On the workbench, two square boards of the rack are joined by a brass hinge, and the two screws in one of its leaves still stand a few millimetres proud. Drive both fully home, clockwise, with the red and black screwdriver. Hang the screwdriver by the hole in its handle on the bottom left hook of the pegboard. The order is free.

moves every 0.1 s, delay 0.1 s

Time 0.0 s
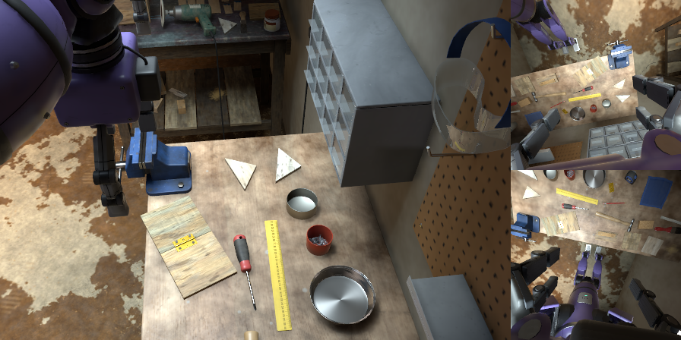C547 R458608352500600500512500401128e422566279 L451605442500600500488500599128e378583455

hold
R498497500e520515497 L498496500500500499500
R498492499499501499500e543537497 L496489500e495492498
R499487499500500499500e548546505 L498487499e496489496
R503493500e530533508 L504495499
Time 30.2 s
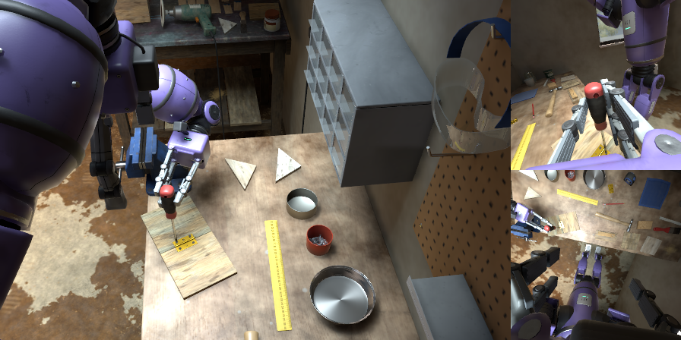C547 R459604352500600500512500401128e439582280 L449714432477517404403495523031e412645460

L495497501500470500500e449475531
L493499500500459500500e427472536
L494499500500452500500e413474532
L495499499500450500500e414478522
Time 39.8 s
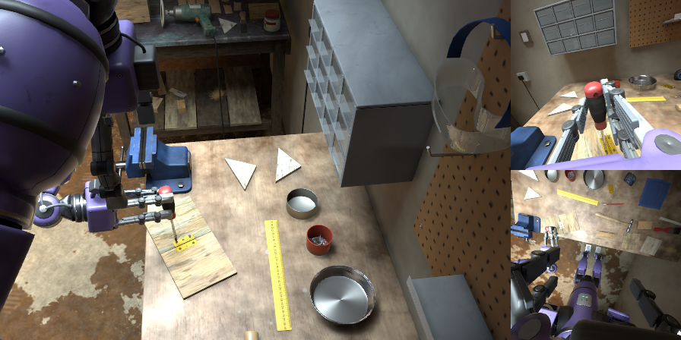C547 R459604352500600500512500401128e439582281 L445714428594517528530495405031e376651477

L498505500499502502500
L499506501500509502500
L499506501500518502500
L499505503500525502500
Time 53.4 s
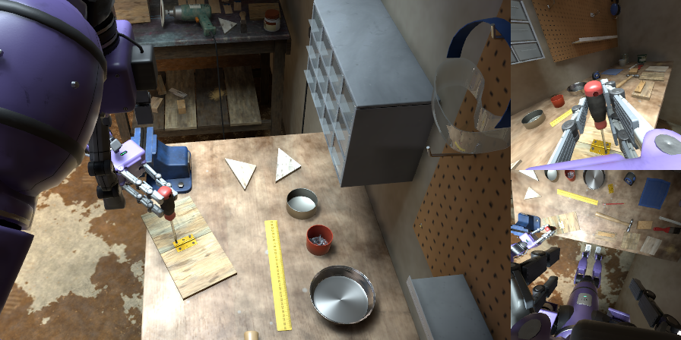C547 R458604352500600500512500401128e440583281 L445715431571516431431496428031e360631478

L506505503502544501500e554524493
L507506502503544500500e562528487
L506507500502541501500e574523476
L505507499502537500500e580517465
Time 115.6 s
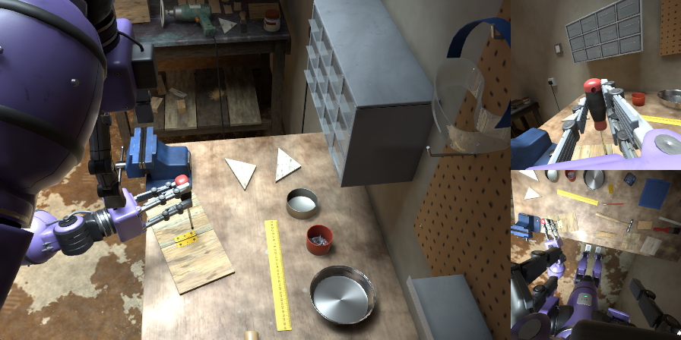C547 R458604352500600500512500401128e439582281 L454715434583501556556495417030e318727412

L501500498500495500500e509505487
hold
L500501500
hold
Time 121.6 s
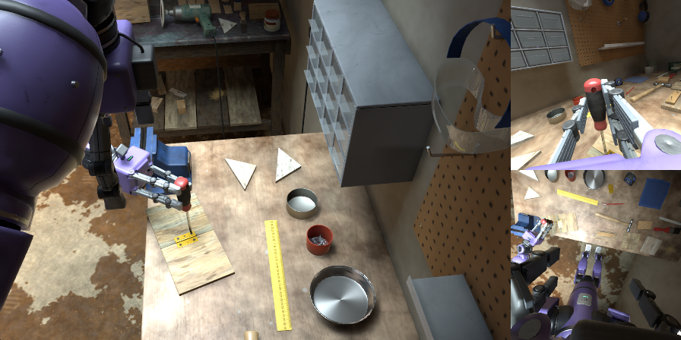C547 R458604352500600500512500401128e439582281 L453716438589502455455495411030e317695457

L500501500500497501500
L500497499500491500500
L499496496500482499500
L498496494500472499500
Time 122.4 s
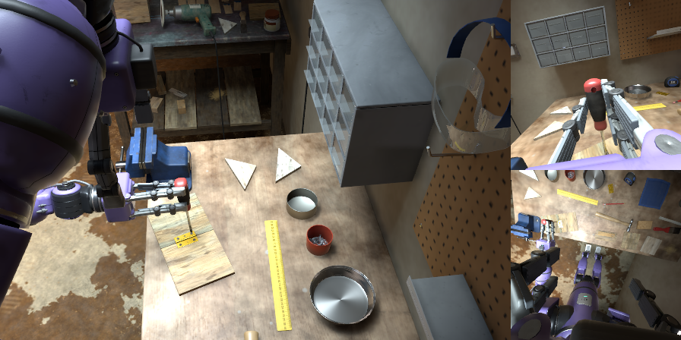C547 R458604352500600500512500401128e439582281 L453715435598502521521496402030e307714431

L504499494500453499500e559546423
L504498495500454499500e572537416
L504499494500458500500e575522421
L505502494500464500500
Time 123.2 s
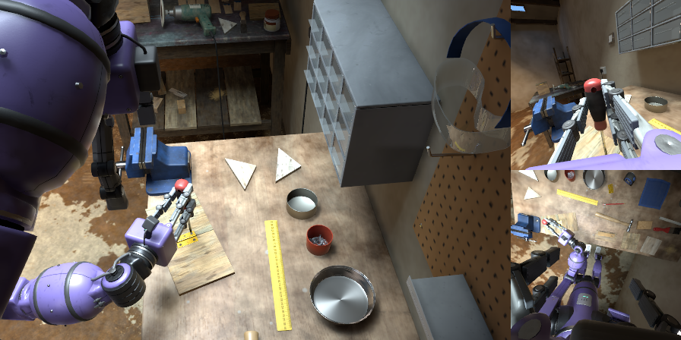C547 R459604352500600500512500401128e439582281 L455716432536502593593495465030e351736378

L498506500498509501500
L498505500499521502500
L497505502499533502500
L496506504499540502500
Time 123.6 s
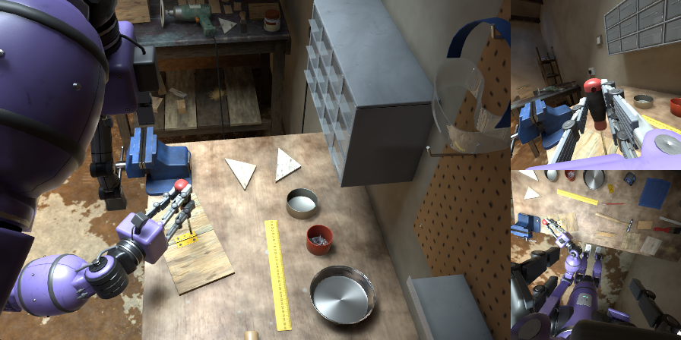C547 R459604352500600500512500401128e439582281 L454716432555502584584494445030e342736383

L495507505500545502500e427469580
L497508506500549503500e436455584
L498507506500549503500e454443592
L499506507501545503500
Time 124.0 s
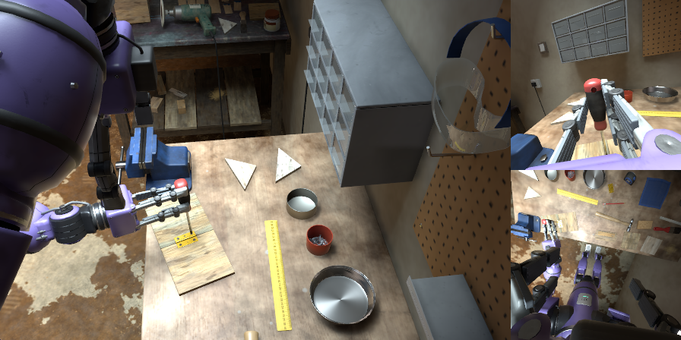C547 R458604352500600500512500401128e440583281 L452716434596502528528494404030e312724415

L500506508501542503500
L502506507500539503500
L503506506501535503500
L502506504502523502500
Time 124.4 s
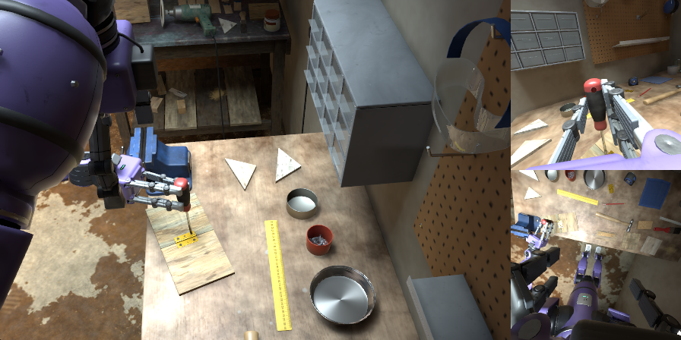C547 R458604353500600500512500401128e439582280 L453716437594502467467494406030e310701449

L500506502502508502500
hold
hold
L499501501500496500500
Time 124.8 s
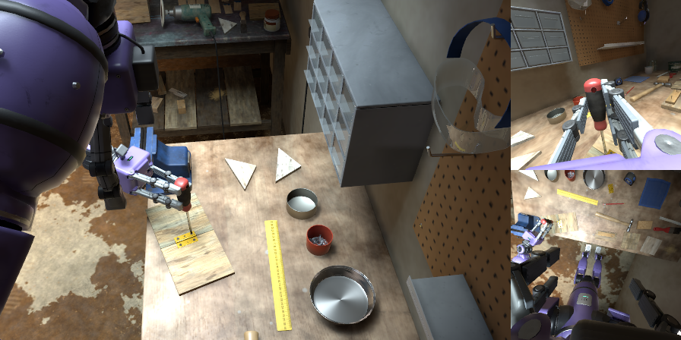C547 R458604352500600500512500401128e439582281 L453716438589502455455496411030e317696456

L499497499499491500500
L499496496500482499500
L499496494500472499500
L499499493500463499500
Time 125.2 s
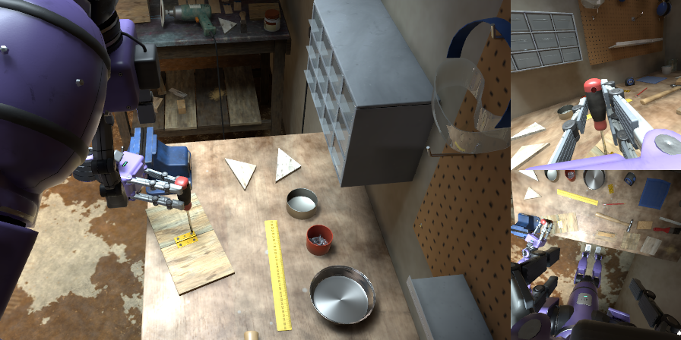C547 R459604353500600500512500401128e439582281 L453715437597502474474496403030e311699451

L499500493500457500500
L501500493499454500500e516558417
L503500494499453500500e540552426
L504499495500454499500e559545428
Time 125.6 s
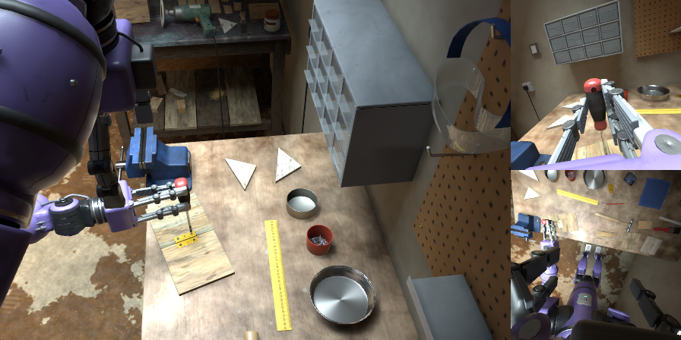C547 R458604352500600500512500401128e439582281 L453715434592502539539496408030e310720421

L504499494500455499500e571536419
L504499494500459499500e574523421
L504501494499464500500e570510438
L503504496499476500500e549502463
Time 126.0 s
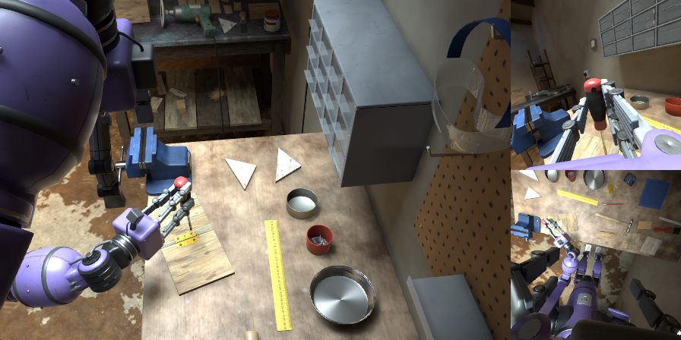C547 R458604352500600500512500401128e439582281 L454715433550501587587495450030e338736389

L503503497500490500500
L500505499499498501500
L499505499498501501500
L498505500498509502500
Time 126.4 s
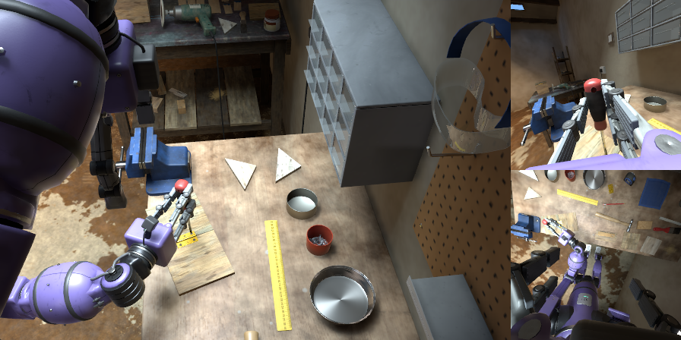C547 R458604353500600500512500401128e439582280 L455716432536502593593494464030e351736379

L498505501498521502500
L496506503499533502500
L495506503500541502500
L496507505500546503500e427467581
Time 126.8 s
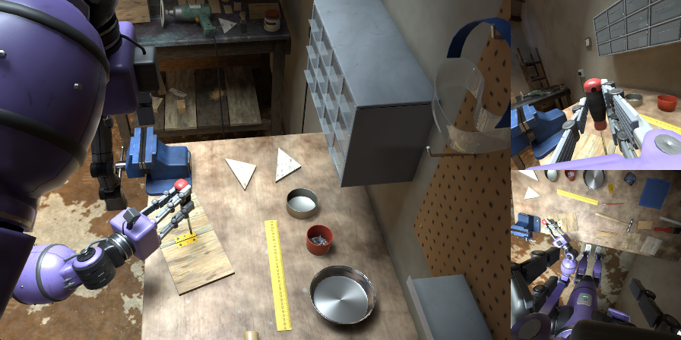C547 R458604352500600500512500401128e439582281 L453716433567502574574494433030e334735390

L498507506500549503500e437454581
L498508506500549503500e455444586
L499507507501547503500
L500506508501544503500
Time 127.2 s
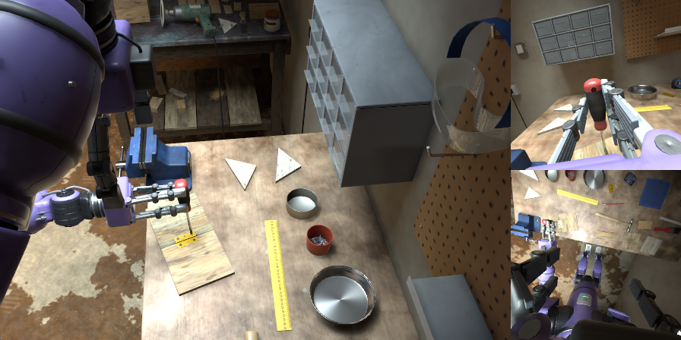C547 R458604352500600500512500401128e439582280 L452716435600501510510495401030e308717425

L502506508501540503500
L503506506501534503500e533460554
L502506504502519503500e523476531
L500506501502506502500e508490511
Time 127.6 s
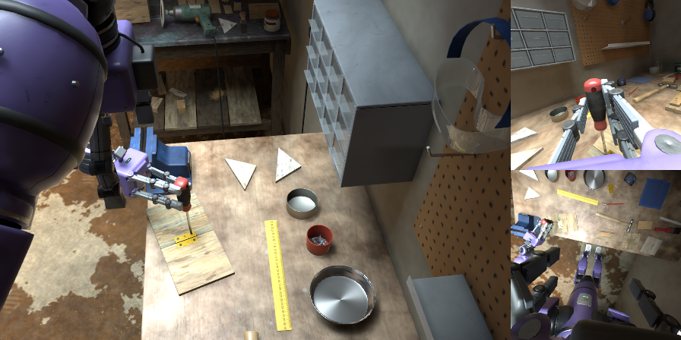C547 R458604353500600500512500401128e439582281 L453716438590502456456494411030e315696455

hold
hold
L499501500500496501500
L499497499499491500500
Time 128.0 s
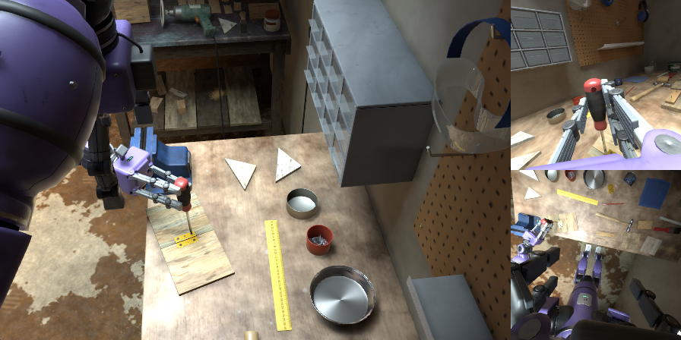C547 R458604352500600500512500401128e439582281 L453716438589502455455495411030e317695457

L499496496500482499500
L498496494500472499500
L498498493500463499500
L499500492500456500500e494560416
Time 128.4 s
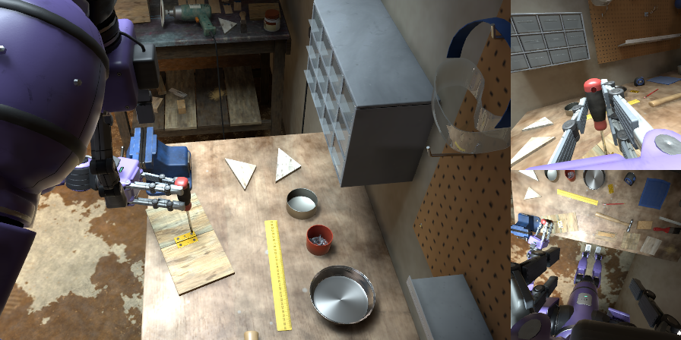C547 R458604353500600500512500401128e439582281 L453715436599502487488496401030e309702447

L502501492500453500500e517562409
L503499494500452499500e542553420
L504498495499453499500e561545423
L504498494499454499500e573535416
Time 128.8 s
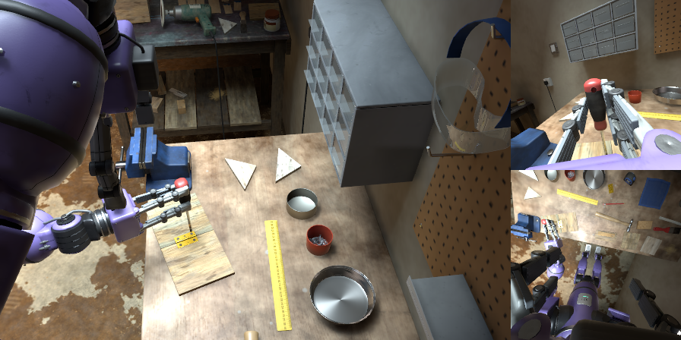C547 R458604352500600500512500401128e439582281 L453715434583501555555496417030e315726412

L504501494500459500500
L505500494500465500500
L503503495499477500500
L502504497
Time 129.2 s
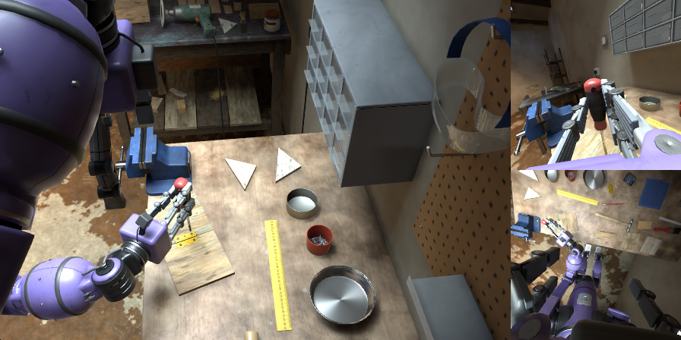C547 R458604352500600500512500401128e439582281 L455716432539501592592495461030e346736381

L500505500499499500500
L499505500498501501500
L499505500498510502500
L498505500499522503500
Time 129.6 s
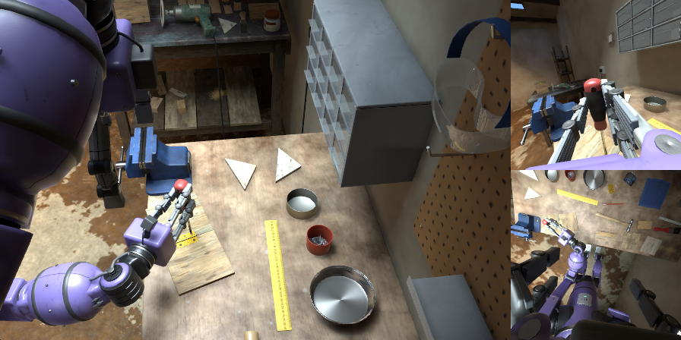C547 R458604352500600500512500401128e439582281 L455716432538502592592494462030e350736377

L496506502499534502500
L495507504499542502500
L495508505500547503500e426466584
L497508506500549503500e438453586
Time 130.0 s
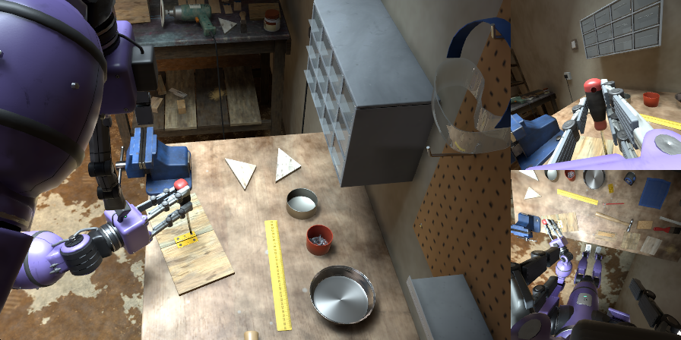C547 R458604352500600500512500401128e440583281 L453716433580502560560494420030e325732398

L498507506501549503500e458444590
L500506507501545503500
L501506508501542503500
L502506507501539503500
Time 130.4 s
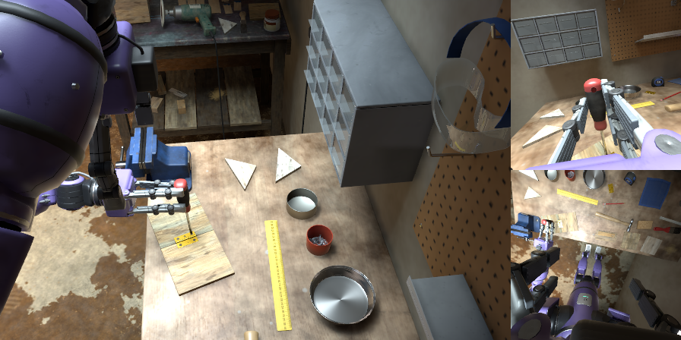C547 R458604352500600500512500401128e440583280 L452717436600501492492495400030e307711435

L503506506501533503500
L502506504502519503500
L500506502502506502500
hold
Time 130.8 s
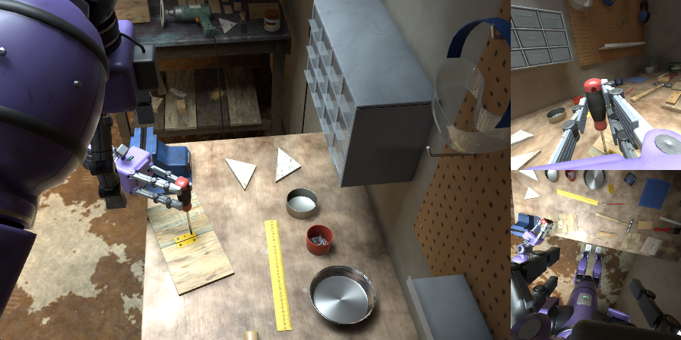C547 R459604353500600500512500401128e440583281 L453717438589502454454495411030e317694457

hold
L499501500500496501500
L499497498500491500500
L499496495500481499500
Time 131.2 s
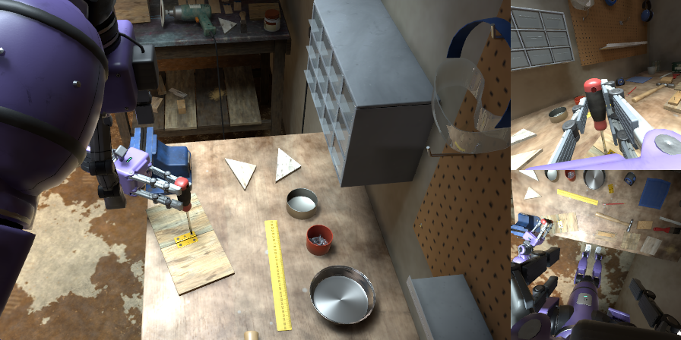C547 R459604353500600500512500401128e440583281 L453716438591502459459495409030e316695456

L499496494500471499500
L498499493500461499500
L499500493500455500500e496561414
L502500493500452500500e521560413
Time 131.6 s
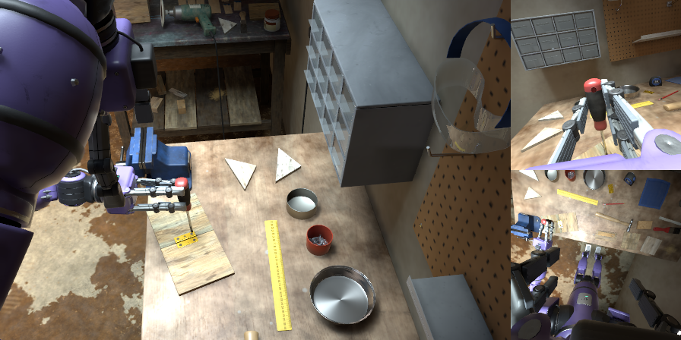C547 R458604353500600500512500401128e439582281 L453716435600502506506496400030e307709438

L503499493499452499500e545551423
L503499494499456499500e557542428
L503500496500461499500e561530429
L502502496500474500500e545516444
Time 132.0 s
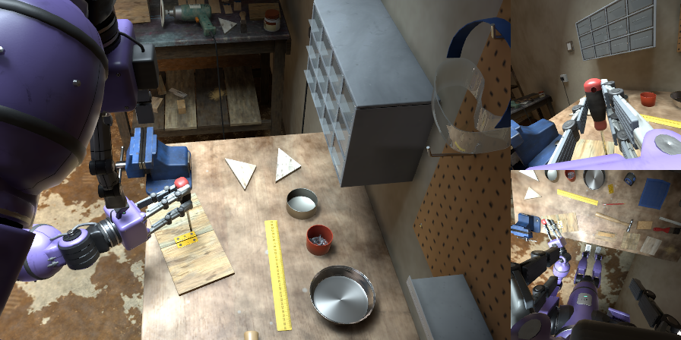C547 R458604353500600500512500401128e439582281 L453716434573501568568496427030e323731403

L502502495500489500500e520505468
L499506498499498501500e504501486
L499506500498501501500
L499506500498507502500
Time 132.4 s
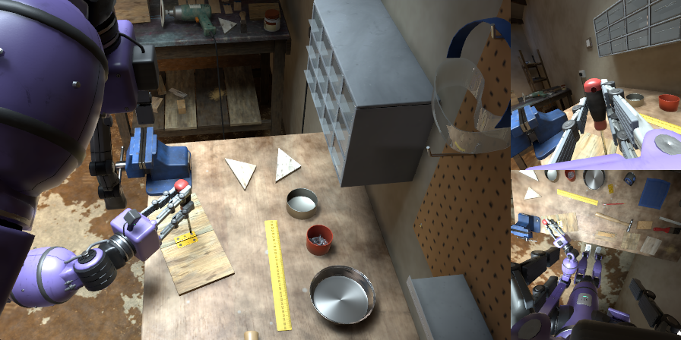C547 R458604352500600500512500401128e439582281 L454717432561501580580495440030e335735387

L498506500498517502500
L497506503499528502500
L496506505499537502500
L497506506500541502500
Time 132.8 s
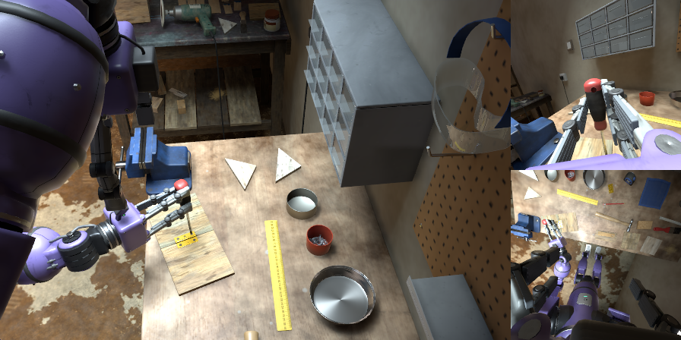C547 R458604352500600500512500401128e440583281 L453717433582502557557494418030e323731401

L499506506501542503500
L500506506501541503500
L501506506501539503500
L501507506501537503500e514471544
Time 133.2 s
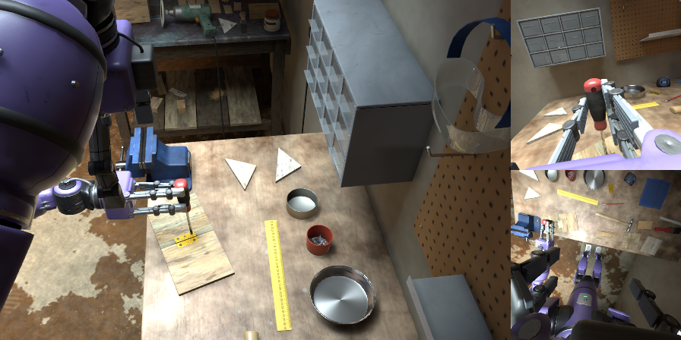C547 R458604352500600500512500401128e440583280 L452717436600501498498495400030e307710435

L502506506501533503500
L502506506501526502500
L501506503501514502500
hold
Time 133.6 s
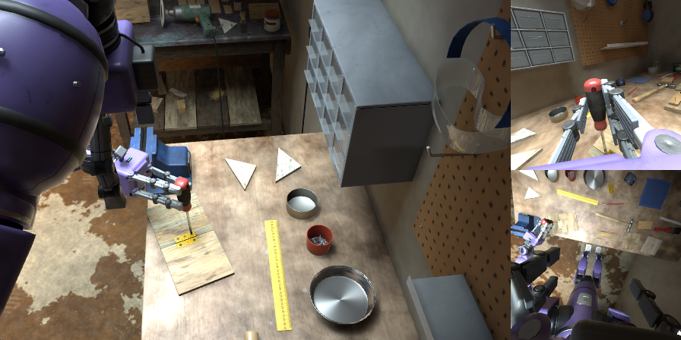C547 R458604353500600500512500401128e440583281 L453717438589502455456494411030e315702450

hold
hold
L500500500500501501500
L500495499501502500500
